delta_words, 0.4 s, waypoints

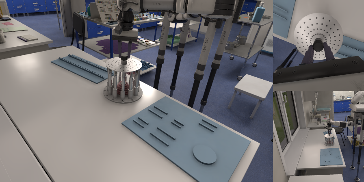R -34 320 823, 0 100 -2, -100 0 7, 31. Base. Camera 529, 4 53 85, 100 -7 0

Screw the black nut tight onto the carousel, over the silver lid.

R right 2 down 2 cw 49 tipright 1 close 31 B500500500
